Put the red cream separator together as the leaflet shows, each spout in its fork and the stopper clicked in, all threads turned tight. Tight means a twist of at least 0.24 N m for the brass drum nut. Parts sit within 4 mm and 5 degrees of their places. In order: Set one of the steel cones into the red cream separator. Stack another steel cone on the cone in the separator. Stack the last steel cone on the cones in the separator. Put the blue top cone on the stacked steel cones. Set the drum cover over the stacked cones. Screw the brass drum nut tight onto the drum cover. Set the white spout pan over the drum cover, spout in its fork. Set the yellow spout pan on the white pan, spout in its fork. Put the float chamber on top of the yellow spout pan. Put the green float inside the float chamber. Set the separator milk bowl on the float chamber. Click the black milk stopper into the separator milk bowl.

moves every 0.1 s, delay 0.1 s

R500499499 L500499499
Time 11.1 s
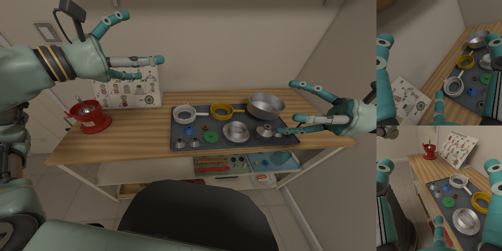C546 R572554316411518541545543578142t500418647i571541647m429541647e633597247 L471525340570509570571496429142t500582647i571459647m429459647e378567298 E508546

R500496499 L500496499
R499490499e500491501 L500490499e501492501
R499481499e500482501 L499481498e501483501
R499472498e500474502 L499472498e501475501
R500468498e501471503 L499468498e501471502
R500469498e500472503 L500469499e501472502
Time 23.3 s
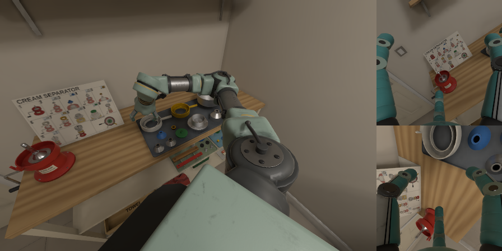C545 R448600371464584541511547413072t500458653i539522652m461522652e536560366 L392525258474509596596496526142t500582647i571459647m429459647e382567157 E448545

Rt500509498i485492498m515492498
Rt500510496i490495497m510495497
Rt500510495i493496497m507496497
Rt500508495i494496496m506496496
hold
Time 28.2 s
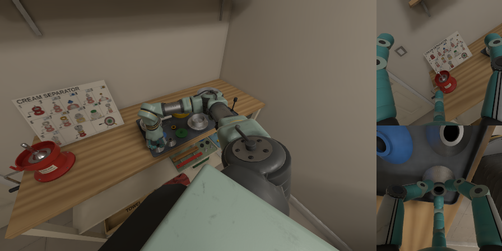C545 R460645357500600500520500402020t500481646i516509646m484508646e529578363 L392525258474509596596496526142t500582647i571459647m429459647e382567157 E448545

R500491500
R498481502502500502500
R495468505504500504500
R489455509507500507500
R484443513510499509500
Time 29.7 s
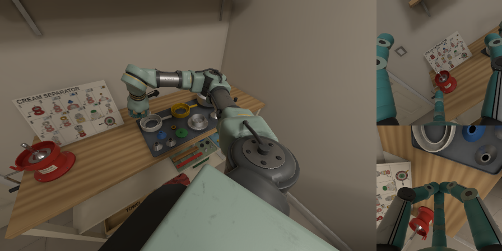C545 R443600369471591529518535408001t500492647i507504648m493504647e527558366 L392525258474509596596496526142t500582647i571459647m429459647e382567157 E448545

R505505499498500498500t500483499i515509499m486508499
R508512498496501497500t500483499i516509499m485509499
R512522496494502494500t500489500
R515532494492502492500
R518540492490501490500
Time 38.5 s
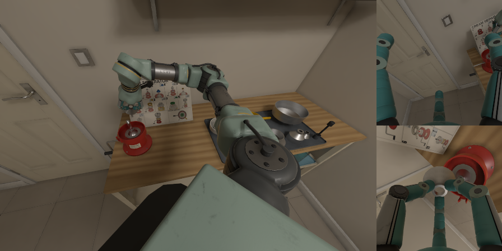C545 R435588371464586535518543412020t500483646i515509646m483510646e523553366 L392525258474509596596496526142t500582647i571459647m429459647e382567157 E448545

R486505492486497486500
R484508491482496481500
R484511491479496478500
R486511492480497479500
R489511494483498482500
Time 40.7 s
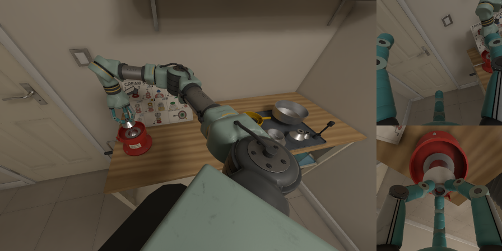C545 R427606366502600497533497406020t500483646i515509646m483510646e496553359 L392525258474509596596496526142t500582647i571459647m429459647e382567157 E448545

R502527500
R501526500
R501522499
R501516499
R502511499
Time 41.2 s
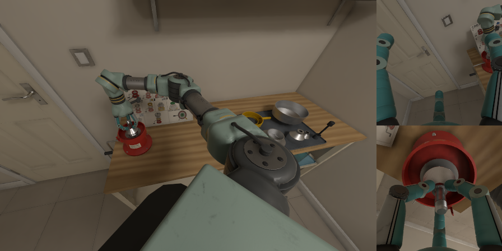C545 R427618366502600497533497406020t500483646i515510646m483510646e496560359 L392525258474509596596496526142t500582647i571459647m429459647e382567157 E448545

R501507500
R501504500
hold
Ri487493493m514492492
Rt499510495i485492492m516491491
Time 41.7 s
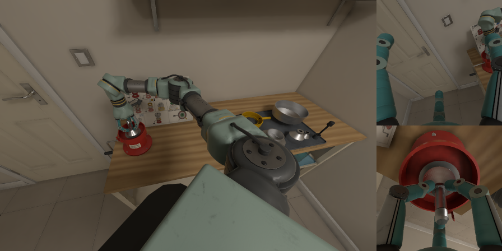C545 R427619366502600497533497406020t500483646i515510646m483510646e496561359 L392525258474509596596496526142t500582647i571459647m429459647e382567157 E448545

Rt499512495i484491491m517491491
hold
Rt500509496i487493493m513493493
Rt500503499i496498498m505497498
Rt500499500i501500500m499500500
Rt500498500i502501500m498501500
Rt500496500i503501500m497501500
Rt500495500i503502500m496502500
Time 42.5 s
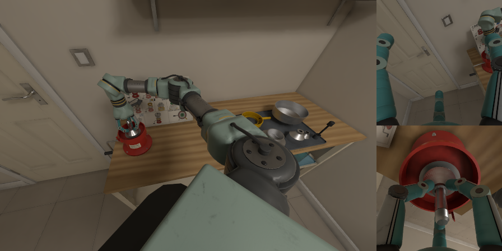C545 R427620366502600497533497406025t500481647i518511646m481512646e496561359 L392525258474509596596496526142t500582647i571459647m429459647e382567157 E448545

Rt500491500i506503500m494503500
R502498499t500494500m496502500
Rm498500500
hold
hold
R501498500
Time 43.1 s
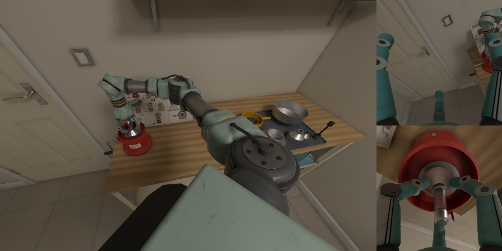C545 R427620366502600497533497406038t500473647i524514647m476513646e497561359 L392525258474509596596496526142t500582647i571459647m429459647e382567157 E448545

R501497500
R501493500
R501487499
R502477499
R502467500
R503458501500500501500
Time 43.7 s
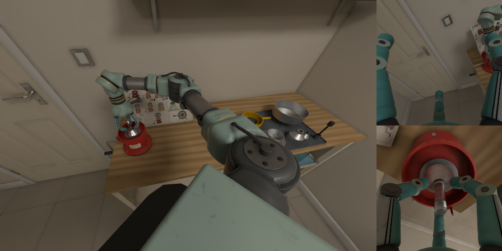C545 R427613366502600497533497406038t500473647i524514647m476513646e497557359 L392525258474509596596496526142t500582647i571459647m429459647e382567157 E448545

R504454502501501502500
R510460506505502505500
R518472511509504509500
R530488520515507514500e550512516 Le500501502
R540501528519510519500e566525517
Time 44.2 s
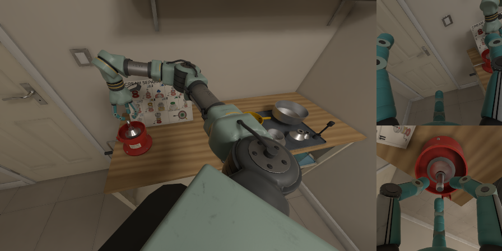C545 R432599370492599507528509405038t500473647i524514647m476513646e507551363 L392526258474509596596496526142t500582647i571459647m429459647e382567157 E448545

R550510534521512520500e579528514
R555513536521513519500e581525508
R553512534518513516500
R548509530514512512500
R536505523509510507500
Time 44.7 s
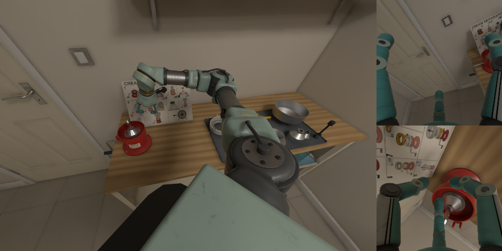C545 R453602386471588539504541409038t500473647i524514647m476513646e539559366 L392524258474509596596497526142t500582647i571459647m429459647e381566157 E448545

R526503516506507503500
R514501508
hold
hold
hold
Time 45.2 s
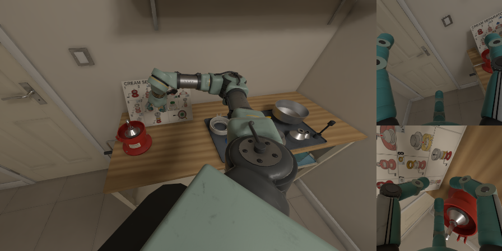C545 R460604391472585545497546411038t500473647i524514647m476513646e546560365 L392524258474509596596496526142t500582647i571459647m429459647e381567157 E448545

B499500499
R501498499500500501500 B494500491
B485501476
B474502459
B465504445
B459504437
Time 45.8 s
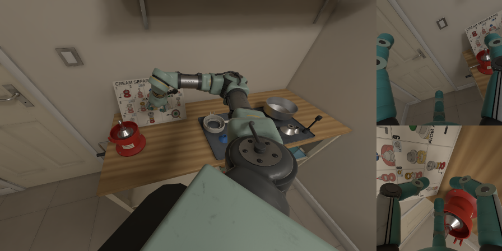C545 R461604390472585545497546411038t500473647i524514647m476513646e554560361 L393525258475509596597496526142t500582647i571459647m429459647e383566157 E448545

B457504433
B458504435
B463504442
B471503455
B481502470
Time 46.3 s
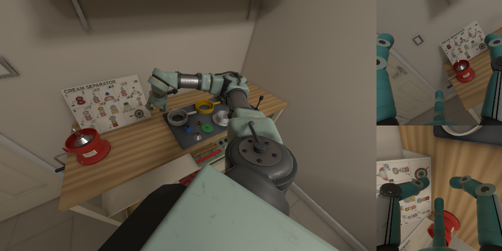C545 R459603391471584545497546411038t500473647i524514647m476513646e548561364 L391524258474509596596497526142t500582647i571459647m429459647e380567159 E448545

B492501487
R498500500
hold
hold
hold
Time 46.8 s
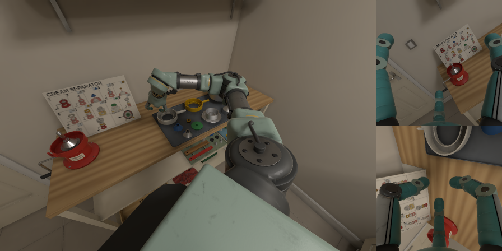C545 R459604391471585545497546411038t500473647i524514647m476513646e547561365 L391525258474509596596496526142t500582647i571459647m429459647e382567157 E448545

hold
hold
hold
hold
hold
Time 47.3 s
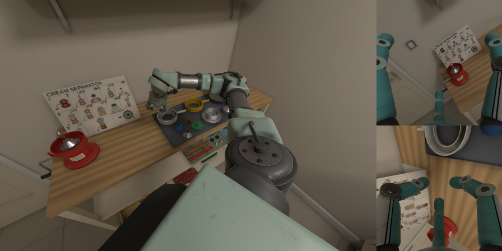C545 R460603391471584545497546411038t500473647i524514647m476513646e546560365 L392524258474509596596497526142t500582647i571459647m429459647e381567158 E448545

hold
hold
hold
R506500501499501500500
R513502504498503499500
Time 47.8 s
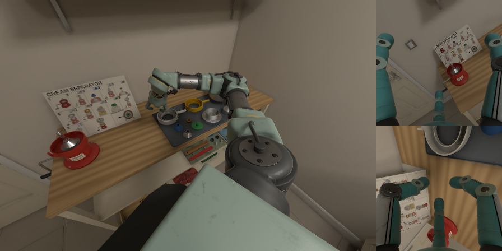C545 R460603390471585545497546411038t500473647i524514647m476513646e547560365 L392524258474509596596496526142t500582647i571459647m429459647e381567157 E448545

R525506506496505498500
R537511507494508496500
R547517505490510494500
R554524502486511493500
R555529497483510492500
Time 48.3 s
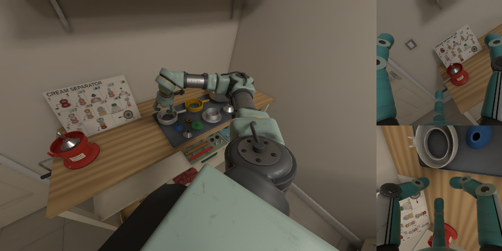C545 R474609393480590539490538408038t500473647i524514647m476513646e557560363 L392524258474509596596496526142t500582647i571459647m429459647e381567157 E448545

R554534491480510491500
R549536486479509491500
R545538483479509492500
R537536483481507493500
R529532485485505495500
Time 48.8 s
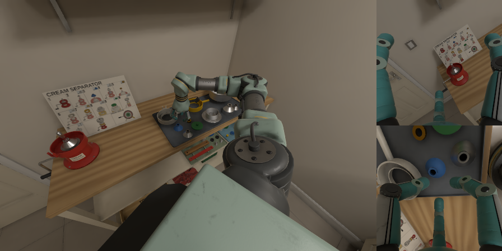C545 R496625388496599513479511403038t500473647i524514647m476513646e566561360 L392524258474509596596496526142t500582647i571459647m429459647e381567157 E448545

R518524489490503497500
R510517493494502498500
R504509496
hold
hold
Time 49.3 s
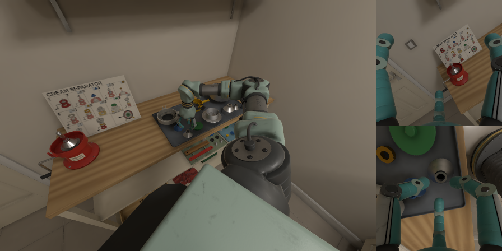C545 R502634384500600500475500403038t500473647i524514647m476513646e567563359 L392524258474509596596496526142t500582647i571459647m429459647e381567157 E448545

hold
R501501499
R501505499
R501512498500501500500
R501517498
R502520498
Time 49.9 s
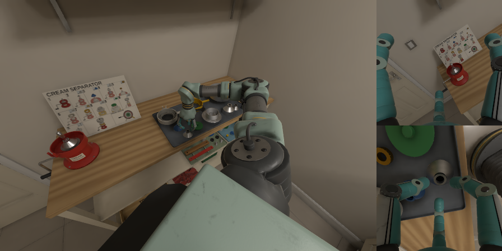C545 R502637384500600500475500403038t500473647i524514647m476513646e567564359 L392524258474509596596497526142t500582647i571459647m429459647e381567158 E448545

R502519498
R502515498
R501509499
R501504499
hold
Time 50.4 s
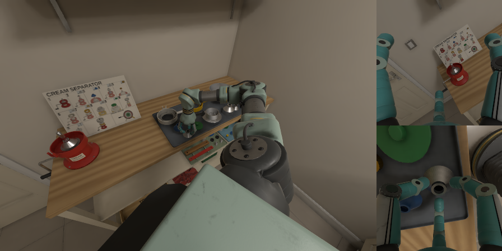C545 R503644383500600500475500403038t500473647i524514647m476513646e566566359 L392524258474509596596496526142t500582647i571459647m429459647e381567157 E448545

R500499499
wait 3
Rt500504500i497498500m503499500
Rt500505500i496497500m504498500
Rt500505500i496497500m504498500
Rt500505500i496497500m504498500
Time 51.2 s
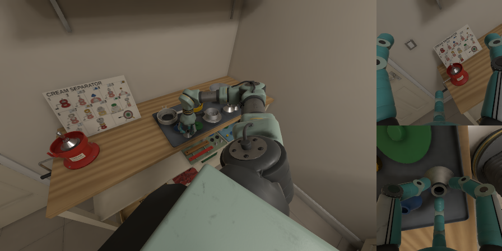C545 R503644383500600500475500403031t500477647i521512647m479512646e566566359 L392524258474509596596496526142t500582647i571459647m429459647e381567157 E448545

Rt500505500i496498500m504498500
Rt500505500i496498500m504498500
Rt500505500i495498500m504498500
Rt500502499i497498499m503498499
Rt500507496i491495495m509494495
Rt500512493i485491491m515491491
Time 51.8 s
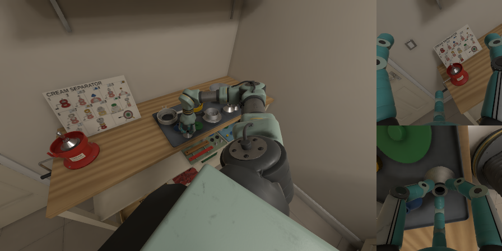C545 R503644383500600500475500403022t500482647i517510647m483510647e566566359 L392524258474509596596496526142t500582647i571459647m429459647e381567158 E448545

R500498499t500513494i484491491m516491491
R500493500i484491491
R499487501502500500500
R495474504505499501500
R490462507508498502500
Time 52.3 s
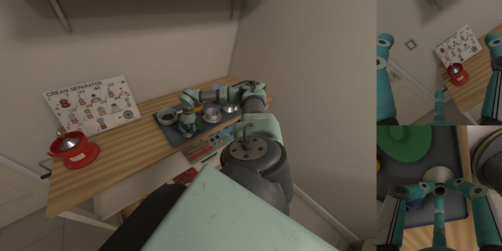C545 R502641384500600502475502403020t500484646i516509646m483510646e566565359 L392524258474509596596496526142t500582647i571459647m429459647e381567157 E448545

R483449512512497504500
R477441516516496505500
R470437519519495507500
R465436519521494507500
R460438516521493508500e481488508
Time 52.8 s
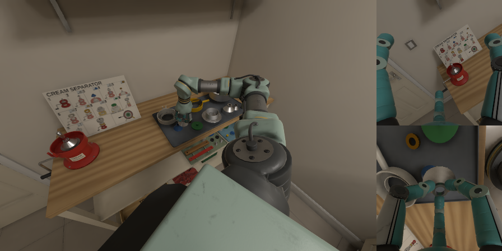C545 R493619391492597522479520404020t500484646i516509646m483510646e565560360 L392524258474509596596497526142t500582647i571459647m429459647e381567158 E448545

R457441512520492508500
R456448507517492507500
R459457503514492506500
R466470500510493504500
R476481498506495503500
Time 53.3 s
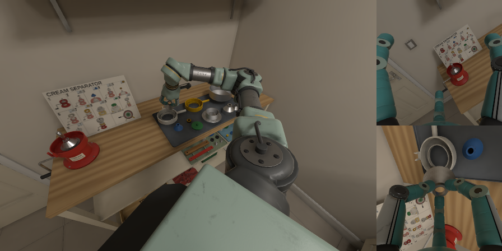C545 R474596396479587545487543411020t500484646i516509646m483510646e555556364 L392524258474509596596496526142t500582647i571459647m429459647e381566158 E448545

R487490497
R495495498501499501500
hold
hold
hold
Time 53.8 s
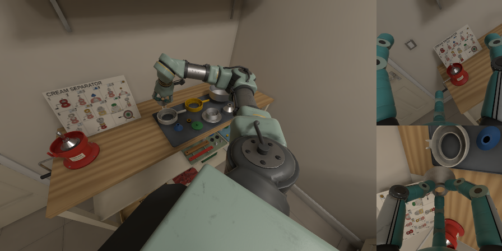C545 R469593396476585547489546412020t500484646i516509646m483510646e553556364 L392524258474509596596497526142t500582647i571459647m429459647e381566157 E448545

B500500501
B502499508
B506498520
B510496534
B514495547
B517494559
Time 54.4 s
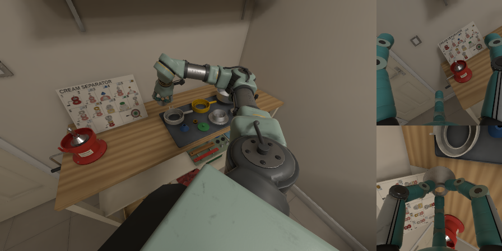C545 R469593396475585547489546412020t500484646i516509646m484510646e552556365 L391524258474509596596497526142t500582647i571459647m429459647e380567158 E448545

B519493567
B521493572
B522493574
B521493573
B519494568
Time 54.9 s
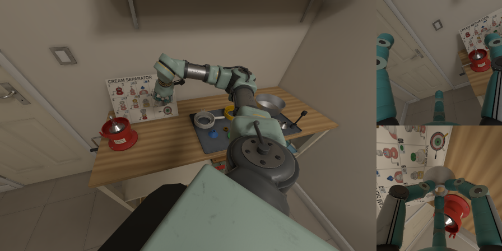C545 R469593396476585547489546412020t500484646i516509646m483510646e553556364 L392524258474509596596496526142t500582647i571459647m429459647e381566157 E448545

B517494561
B515495551
B511496539
Rt500511495m517492491 B507498525
hold
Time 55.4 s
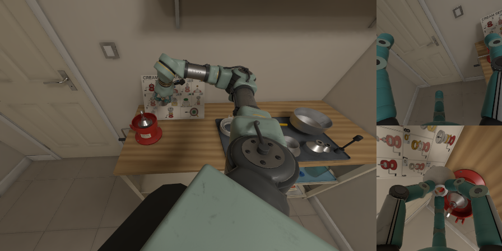C545 R469593396476585547489546412020t500484646i516509646m484510646e553556364 L392524258474509596596496526142t500582647i571459647m429459647e382566157 E448545

hold
hold
hold
hold
hold
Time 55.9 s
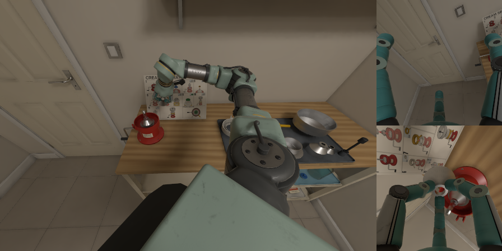C545 R469593396476585547489546412020t500484646i516509646m484510646e552556364 L392524258474509596596497526142t500582647i571459647m429459647e381566158 E448545

hold
hold
hold
Rt500510495i483491490m516491491
hold
hold
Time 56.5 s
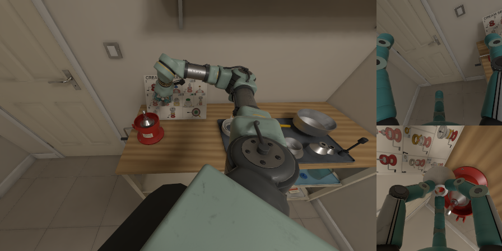C545 R469593396476585547489546412020t500484646i516509646m484510646e553556364 L392524258474509596596496526142t500582647i571459647m429459647e381566158 E448545

R494498496499499499500
R487497493496497498500
R476495489492494495500
R467494485487492492500
R458492483481490489500
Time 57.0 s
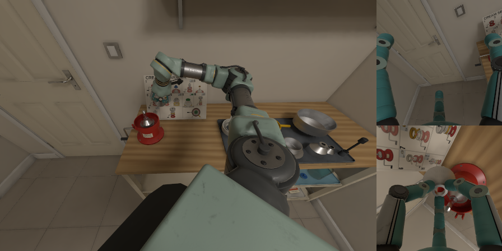C545 R464593394477588541495541409020t500484646i516509646m484510646e544554366 L392524258474509596596497526142t500582647i571459647m429459647e381566158 E448545

R455491482476490486500
R458492483475490484500
R464495485476492484500
R474500489481494487500
R482505492486496491500
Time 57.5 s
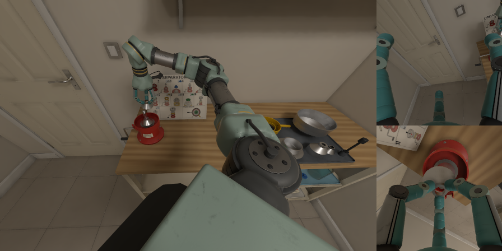C545 R447591386494600505513506401020t500484646i516509646m484510646e514546364 L392524258474509596596496526142t500582647i571459647m429459647e381566157 E448545

R491509496492498495500
R497510498
hold
R501503499500500500500
hold
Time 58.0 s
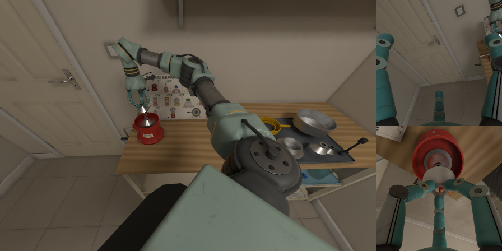C545 R443595384501600495516495401020t500484646i516509646m484510646e508546363 L392524258474509596596496526142t500582647i571459647m429459647e381566157 E448545

hold
hold
R502500499
R502502499
R502507500
R502512499
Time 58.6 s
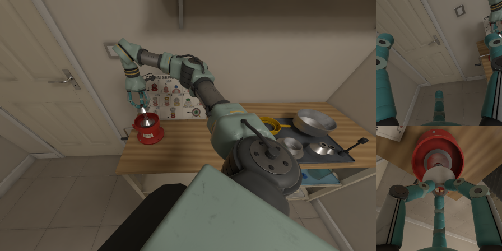C545 R443596384501600495516495401020t500484646i516509646m484510646e508547363 L392524258474509596596496526142t500582647i571459647m429459647e381566157 E448545

R502518499
R502522499
R501527499
R501528499
R501528499
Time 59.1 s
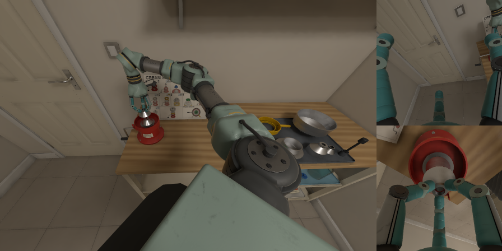C545 R443605384501600495516495401020t500484646i516509646m484510646e509554363 L392524258474509596596496526142t500582647i571459647m429459647e381566157 E448545

R502525499
R501520499
R501514499
R501509499
R501505499
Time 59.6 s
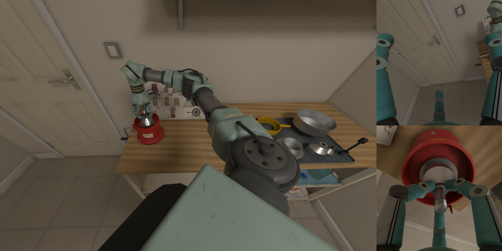C545 R443615384501600495516495401020t500484646i516509646m484510646e509559363 L392524258474509596596496526142t500582647i571459647m429459647e381566157 E448545

hold
hold
Rt500508497i487494494m513493494
Rt500503499i496498498m505498498
Rt500499500i501500500m499500500
Rt500498500i502501500m498501500
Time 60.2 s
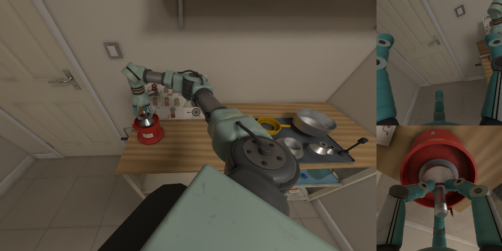C545 R443616385501600495516495401021t500483646i517510646m483510646e509559363 L392524258474509596596496526142t500582647i571459647m429459647e381566157 E448545

R501499499t500497500i503501500m497502500
Rt500496500i503502500m496502500
Rt500491500i505503500m495503500
Rt500493500
Rm498501500
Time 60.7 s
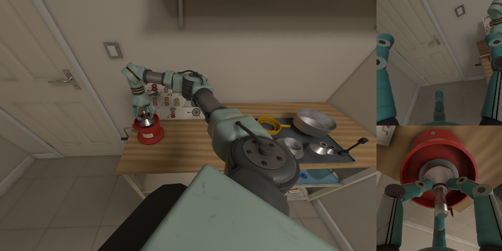C545 R443616384501600495516495401034t500475646i521512646m478513646e509559363 L392524258474509596596496526142t500582647i571459647m429459647e381566157 E448545

hold
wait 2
R501497499
R501492499
R501486499
R501475499
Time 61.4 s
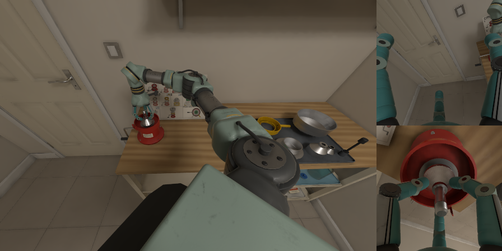C545 R443614384501600495516495401037t500473646i523513646m477513646e509558363 L392524258474509596596496526142t500582647i571459647m429459647e381566157 E448545

R502464500
R503456501502499501500
R506454503504497502500
R513463507509492505500
R522476514514487507500
